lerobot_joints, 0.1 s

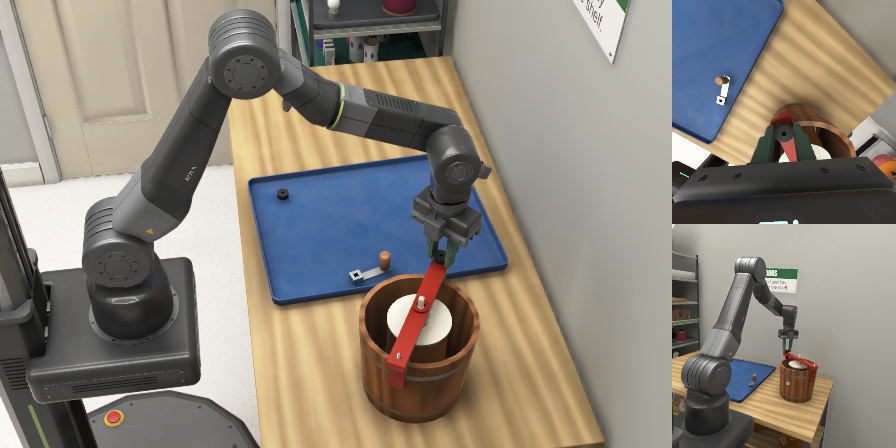R joints 1 40 72 0 68 -43, 613 -73 1031, 0 0 -100, 67 -75 0, 25. Torso joints 492. Base. Camera 255 -1119 2204, 11 69 -71, 99 -15 1
{"j1.pos": 0.8, "j2.pos": 39.7, "j3.pos": 72.0, "j4.pos": 0.1, "j5.pos": 68.1, "j6.pos": -42.7, "grip.pos": 23, "t1.pos": 492.0, "forward.pos": 0.0, "left.pos": 0.0, "turn_left.pos": 0.0}

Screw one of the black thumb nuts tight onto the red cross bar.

{"j1.pos": 0.8, "j2.pos": 39.7, "j3.pos": 72.0, "j4.pos": 0.1, "j5.pos": 68.2, "j6.pos": -20.7, "grip.pos": 0, "t1.pos": 492.1, "forward.pos": -0.1, "left.pos": 0.1, "turn_left.pos": 0.0}
